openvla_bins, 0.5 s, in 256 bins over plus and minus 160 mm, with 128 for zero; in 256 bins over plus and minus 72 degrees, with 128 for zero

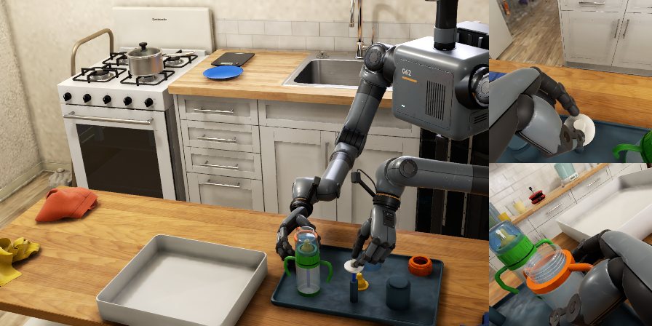R 160 230 1714, 38 72 -58, -92 22 -32, 64, tips 17 7 123, 27 88 125, 6 87 125, -16 87 121. L 274 229 1536, -46 79 40, -16 -52 84, 9, tips 17 -29 123, 25 -64 124, 6 -44 75, -13 -40 67. Base. Camera 1021, -7 -90 -43

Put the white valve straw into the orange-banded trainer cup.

128 128 128 128 128 128 147 128 127 128 128 122 128 128 126 128 129 122 128 126 132 130 128 128 128 22 127 129 128 128 128 128 128 129 129 128 128 128 128 128 128
